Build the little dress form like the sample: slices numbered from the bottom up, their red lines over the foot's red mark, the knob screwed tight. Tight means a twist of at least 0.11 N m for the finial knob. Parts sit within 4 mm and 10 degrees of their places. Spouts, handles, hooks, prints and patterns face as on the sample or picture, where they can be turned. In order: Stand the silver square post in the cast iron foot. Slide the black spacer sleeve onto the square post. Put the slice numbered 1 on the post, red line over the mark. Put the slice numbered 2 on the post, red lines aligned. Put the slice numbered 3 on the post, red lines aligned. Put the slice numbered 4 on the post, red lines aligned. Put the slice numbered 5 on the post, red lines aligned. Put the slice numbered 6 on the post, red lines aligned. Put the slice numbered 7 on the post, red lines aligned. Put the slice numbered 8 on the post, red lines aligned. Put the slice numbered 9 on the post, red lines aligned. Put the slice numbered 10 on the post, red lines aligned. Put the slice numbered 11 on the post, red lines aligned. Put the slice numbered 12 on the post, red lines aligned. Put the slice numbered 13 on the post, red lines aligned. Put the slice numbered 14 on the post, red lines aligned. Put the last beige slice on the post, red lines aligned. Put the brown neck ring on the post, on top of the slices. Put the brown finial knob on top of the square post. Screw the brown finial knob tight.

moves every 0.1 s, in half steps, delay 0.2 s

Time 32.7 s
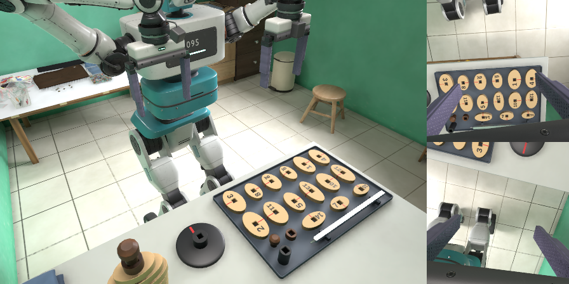C537 R468599414500600500420500439128e393525415 L550594442500600500579500561128e578539511

hold
R500494500 L500494500
R500482500e500482500 L500482500e500482500
R500466500e500464500 L500466500e500464500
R500454500e500456500 L500454500e500456500
R500448500e499456503 L500448500e498456501
R500452500e499458503 L500452500e498458501
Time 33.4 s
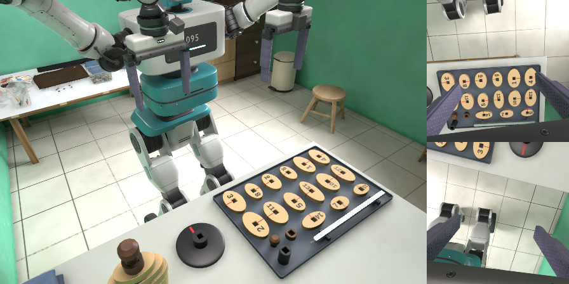C537 R468592414500600500420500439128e393519415 L550587442500600500579500561128e578532511

R500462500e500460500 L500460500e500460500
R500470500e501462497 L500470500e503462501
R500482500e500470496 L500484500e504472500
hold
hold
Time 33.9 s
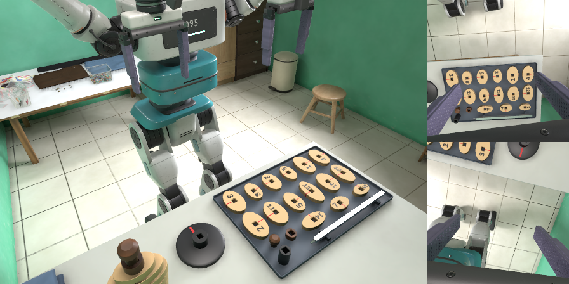C537 R468582414500600500421500439128e393510415 L550577442500600500580500561128e578523511

hold
hold
hold
B500500497
B500500490
B500500481
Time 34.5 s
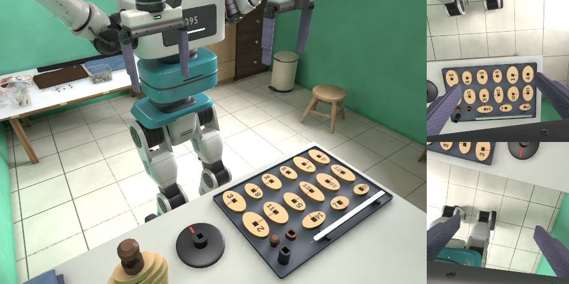C537 R468582415500600500420500439128e393508415 L550577442500600500580500561128e578522511

B500500472
B500500463
L499500498 B500500454
R497500499 B500500446
B500500440
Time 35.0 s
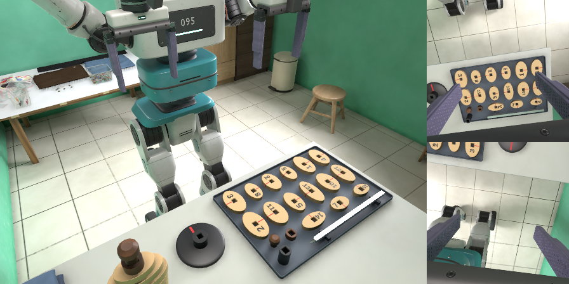C537 R459582414500600500415500448128e385508421 L543577433500600500585500552128e578522501

R498500501 B500500435
B500500430
L498498501 B500500425
L497498499 B500500422
B500500421
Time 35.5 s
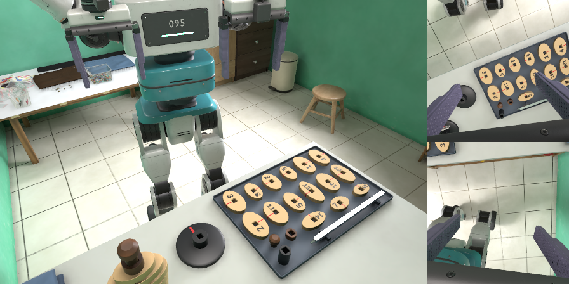C537 R435582418500600500404500471128e367508442 L522577415500600500596500529128e573522473

B500500421
B500500422
B500500424
B500500427
B500500431
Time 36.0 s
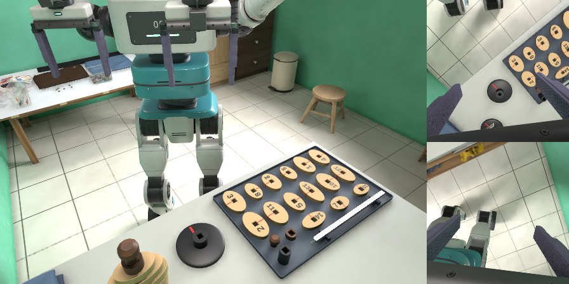C537 R410582430500600500400500501128e351508473 L491577401500600500600500499128e557522441

B500500437
B500500443
B500500449
L503500501 B500500457
B500500466
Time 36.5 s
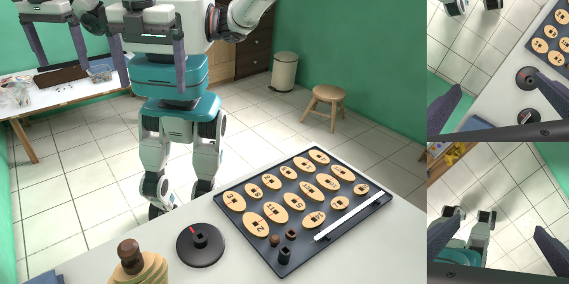C537 R392582445500600500403500526128e346508503 L464577397500600500597500475128e537522419

R502500499 L502500499 B500500475
B500500484
R501500497 L502500499
B506500499
B518500500
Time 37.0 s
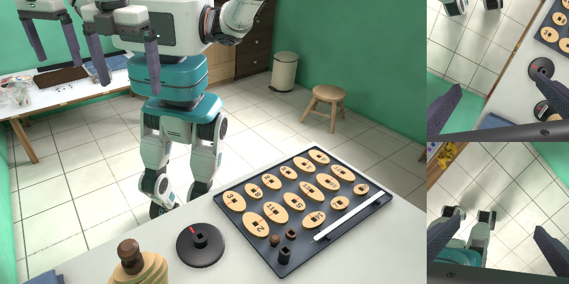C537 R386582453500600500407500536128e347508517 L453577398500600500594500465128e526522411

B532500500
B544500500
B553500500
B558500500
B560500500
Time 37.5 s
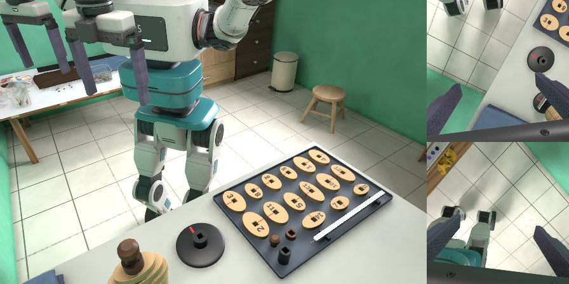C537 R381582438500600500406500535128e342508505 L448577383500600500594500465128e522522399

B558500500
B553500500
L501500502 B545500500
B535500499
B523500499
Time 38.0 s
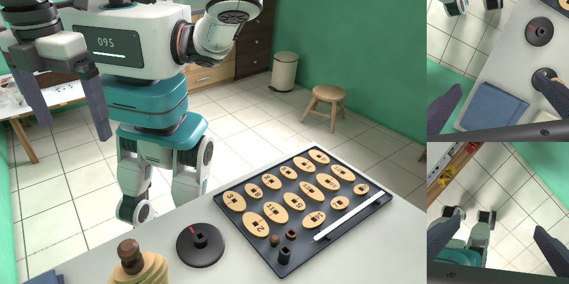C537 R369582408500600500406500535128e331508475 L436577353500600500594500465128e510522369

B510500500
B501500505
B498500513
B499500523
B500500533
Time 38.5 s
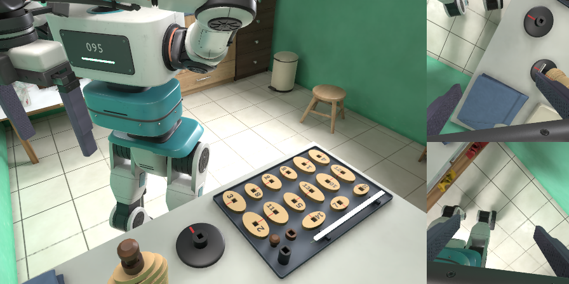C537 R367582400500600500406500535128e327508464 L434577346500600500594500466128e507522358

L503500497 B501500543
R502500499 B501500551
L503500501 B500500558
B500500564
B500500569
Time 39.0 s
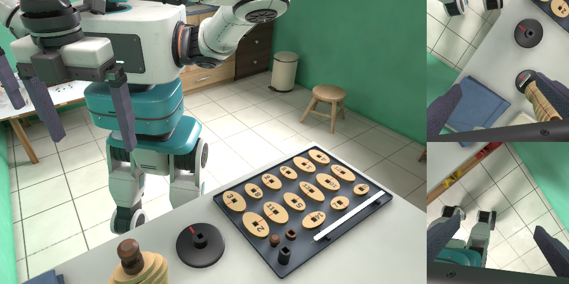C537 R377582389500600500402500519128e327508448 L452577346500600500598500481128e520522369

B500500573
B500500576
B500500578
B500500578
B500500577
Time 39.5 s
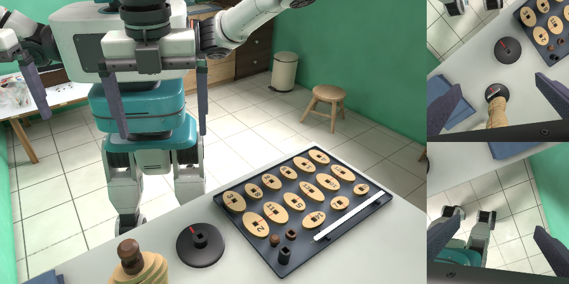C537 R398582373500600500400500492128e334508417 L482577353500600500600500509128e541522393

B500500575
B500500571
B500500566
B500500561
B500500554
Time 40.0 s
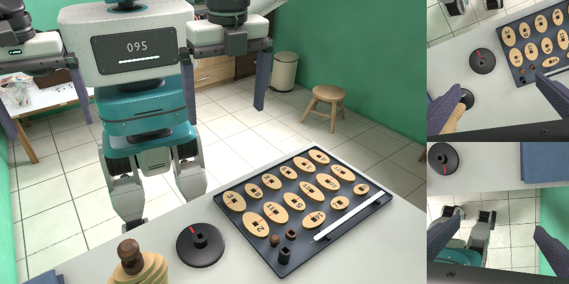C537 R423582364500600500407500463128e349508387 L510577369500600500593500537128e555522425

B500500545
B500500536
L499500498 B500500528
R498500501 B500500518
B501500508
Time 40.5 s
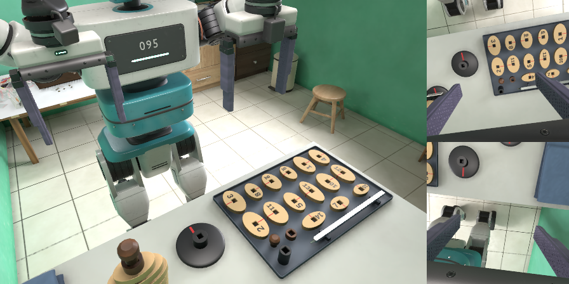C537 R440582362500600500415500447128e364508371 L524577382500600500585500553128e558522447

L497500499 B508500501
B521500499
B535500500
B542500500
B539500500
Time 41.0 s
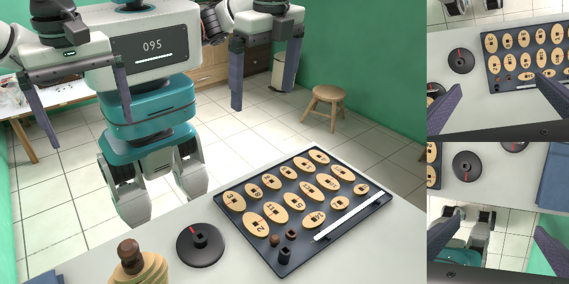C537 R445582358500600500416500445128e369508365 L528577379500600500584500555128e561522447

B527500500
hold
hold
hold
hold
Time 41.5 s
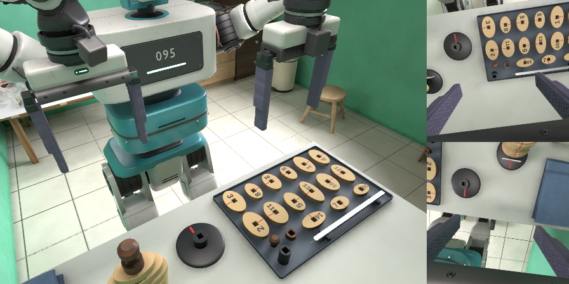C537 R453582345500600500416500445128e378508351 L537577366500600500584500555128e570522433

hold
hold
hold
R490502496
R478504490
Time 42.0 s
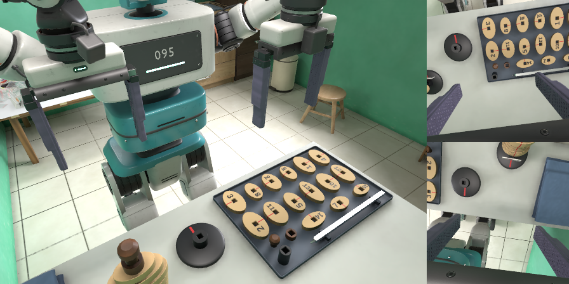C537 R453582346500600500416500445128e378508351 L537577367500600500584500555128e569522434

R459506480
R443508472
R433510470
R436510471
R454508478
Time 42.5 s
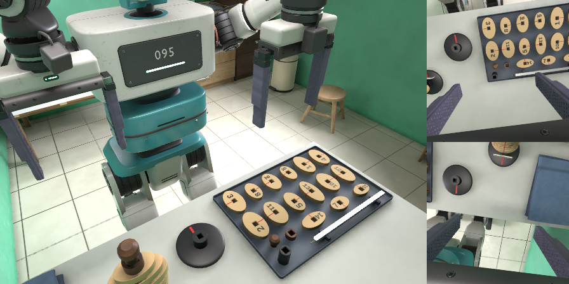C537 R442583340501600500416501445128e369514351 L537577367500600500584500555128e569522434

R472504486
R486502493
hold
hold
hold
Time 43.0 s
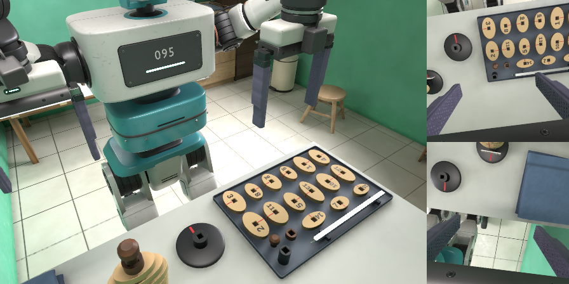C537 R433585336501600500416501445128e359524351 L537577367500600500584500555128e569522434

L500500500500474500500
L500500500500444500500
L500500500500422500500
L500500500500406500500e485476511
L500500500500400500500
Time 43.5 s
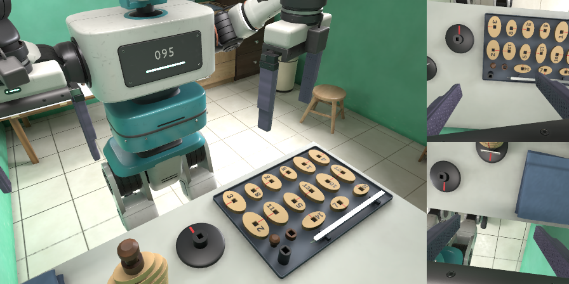C537 R433585336500600500416500445128e360524351 L537577367500600500565500576128e569521434

L500498500500398500500
L500500500500398500500e482474510
L499500498500398500500
L498500501500398500500
L500500500500398500500e479474511
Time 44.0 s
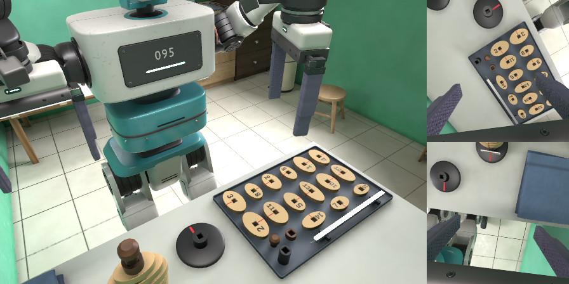C537 R433585336500600500416500445128e360524351 L537577367500600500474500597128e565514436

L500500500500398500500
L500498500500398500500
L500500500499398498500
L500500500499398498500e485486506
L500500500498398501500e499498503
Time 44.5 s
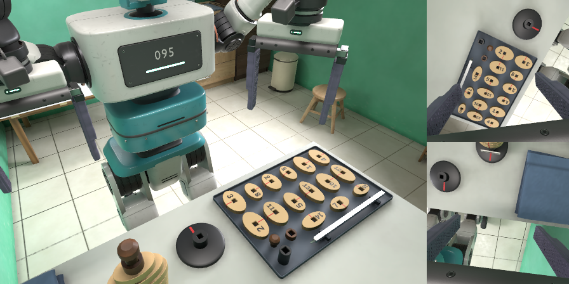C537 R433585336500600500416500445128e360524351 L537577367500600501405500532128e559508438

L500500500498402501500e504504500
L500500500500416500500e504502498
L500502500500434500500
L506506500499460498500
L513512501498478494500e506504504
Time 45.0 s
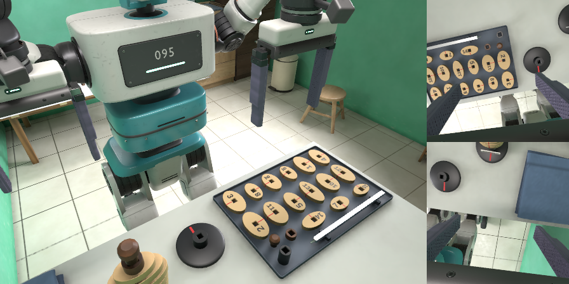C537 R433585336500600500416500445128e360524351 L537577367500600500416500446128e557506439

L522524501493480488500e515510509
L533534501489476485500e518512512
L538536502489472483500e516512508
L538538502490470482460e512510503
L538538502490470482460e511508500
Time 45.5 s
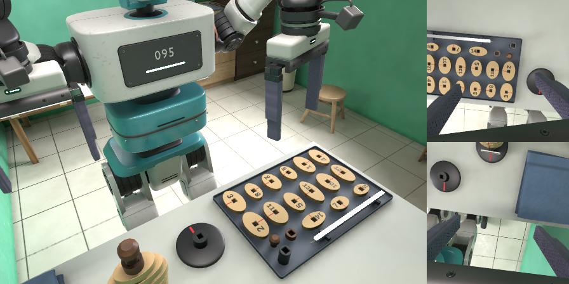C537 R433585336500600500416500445128e360524351 L543583367510599495433503426128e559507441

L539538501490470480460e512512497
L540540503490470480500e506508493
L541542504490468482500e505510487
L544544506492468482460e513522479
L546548507494470481460e519532473
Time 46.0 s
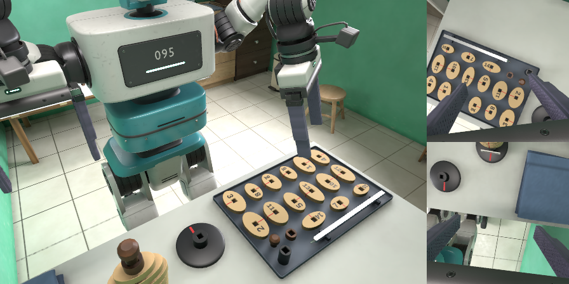C537 R433585336500600500416500445128e360524351 L555596368531595492461504408088e563511440

L548552506494470481460e515532468
L549552508495470478469e515538463
L550556510497470477500e520550459
L552560511498468479500e525562461
L555562512498468479500e517562458
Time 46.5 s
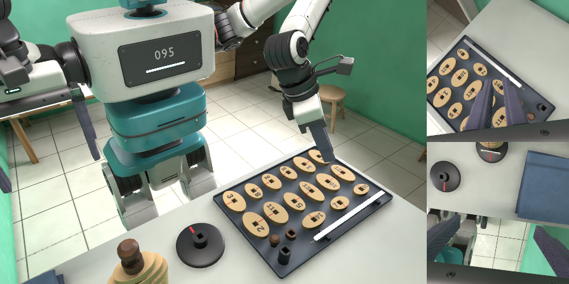C537 R433585336500600500416500445128e360524351 L567608370549587498487505401017e567519433

L555564512500470478500e511562459
L556568514502470480500e508568458
L556570515504470479500e502566458
L558572515504470479500e501576461
L556572515504470479500e498578464
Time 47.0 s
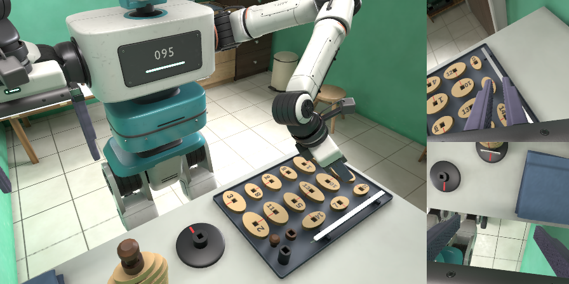C537 R433585336500600500416500445128e360524351 L582627374563576516519505402017e571536421

L556572515502470480500e488572462
L556570514502472480500e489584470
L549570512503476481500e490590476
L540568512503480486500e483580481
L522554506501488491500
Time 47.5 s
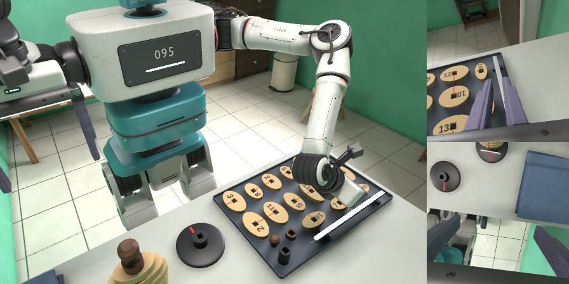C537 R433585336500600500416500445128e360524351 L599649378569560540549502413017e569563410

L507538501
L502520499
L502506499500500500500
hold
hold
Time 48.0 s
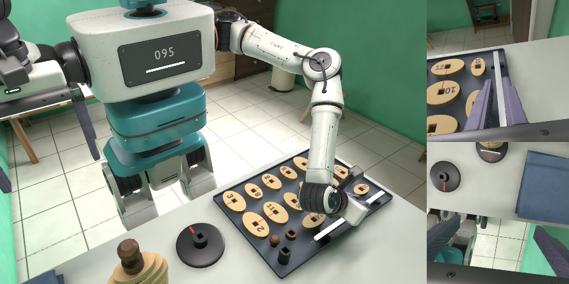C537 R433585336500600500416500445128e360524351 L602658379569557544554500416017e566572407

L499508498
L500518500
L498524501
L498526501
L500526500e497526503
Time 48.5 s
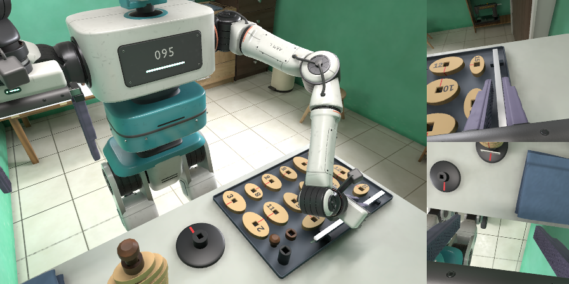C537 R433585336500600500416500445128e360524351 L602660379569557545554500416017e565574407

L500522500e498526505
L500512500e500514504
hold
R500500500
L502498499500500500483
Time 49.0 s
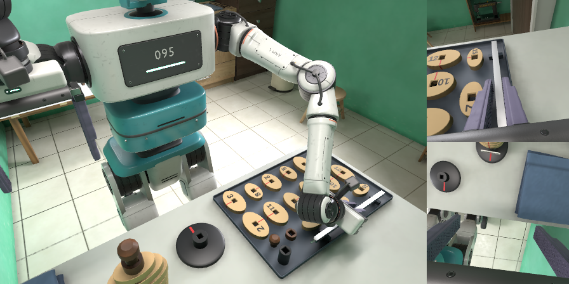C537 R433585336500600500416500445128e360524351 L602666379569557544554500416017e564580407

hold
L500500500
hold
hold
hold
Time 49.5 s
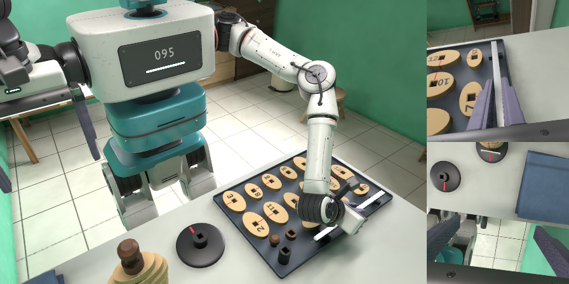C537 R433585336500600500416500445128e360524351 L602665379569557544554500416012e564580407

L500498500
L500484500
L497468499498500501500
L479454496498506505500
L455446491500514511500
L429452486498520516500
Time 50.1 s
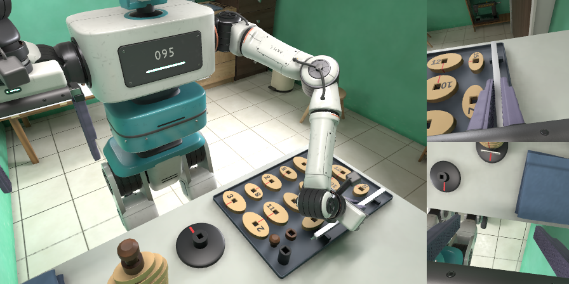C537 R433585336500600500416500445128e360524351 L601661379569558543553500415012e565577408

L411466483498524520500
L403472482499526522500
L403472480499528522500
L403472480499528522500
L401472481499528522500e493468494
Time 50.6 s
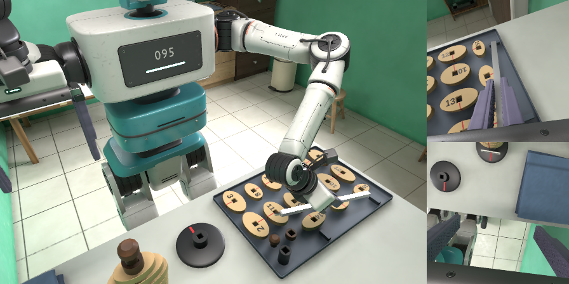C537 R433585336500600500416500445128e360524351 L579650374566571526532505405012e570565411

L400470479499528522500
L400470479499528522500
L405472481499526522500
L408474482499526524500
L411476483502528525500
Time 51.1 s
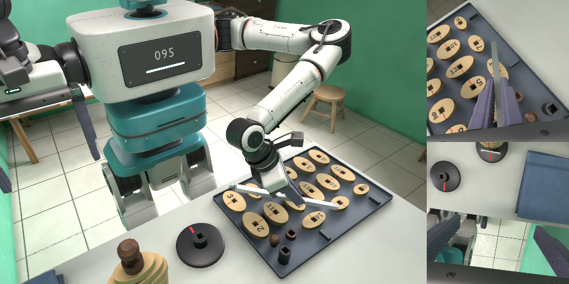C537 R433585336500600500416500445128e360524351 L549641368553585506501507400012e567556409

L418476485502528525500
L425476486504526524500
L427478487505524526500
L434480489506524526500
L442482490509524527500
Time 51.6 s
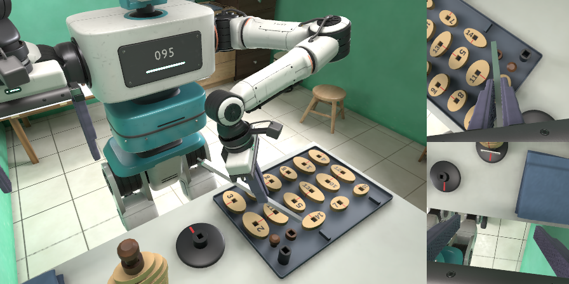C537 R433585336500600500416500445128e360524351 L529635364534594498476506403012e566554408

L449484491511522526500
L454486493511522526500
L461488495513522527500
L468488496515520526500
L472490496516520523500
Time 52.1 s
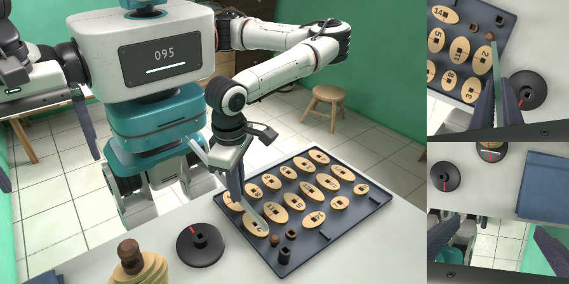C537 R433585336500600500416500445128e360524351 L514630362509600502454506412012e566556407

L475490497516520523500
L475490497517520525500
L476490499517518525500
L476488499516520523500
L476488499516520523500
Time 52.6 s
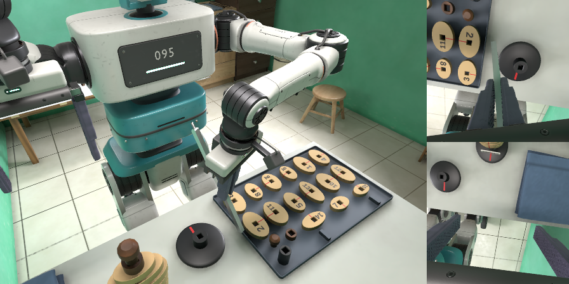C537 R433585336500600500416500445128e360524351 L506627361487597519436506423012e564561405

L475490497516520523500
L474494494516520523500
L464502487517520519500
L455512482515518515500
L460516482511514511500
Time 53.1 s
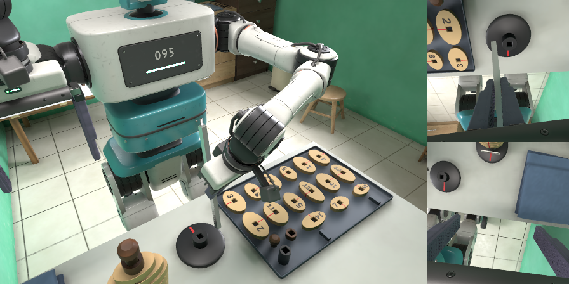C537 R433585336500600500416500445128e360524351 L499625360471587539422501438012e558567400

L471514484507508506500
L485508491
hold
hold
L502500499500500500500
